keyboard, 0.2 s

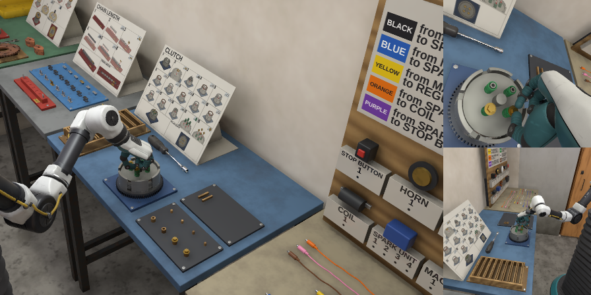R -196 899 1161, -8 100 -1, 96 8 28, 0, tips 17 36 106, 19 56 107, 6 44 65, -10 42 58, -22 41 52. Base. Camera 1852, 4 57 82, 100 -7 0

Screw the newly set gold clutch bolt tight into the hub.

> a2 r1 s1 e23 index 0 -1 0 ring 0 0 -1
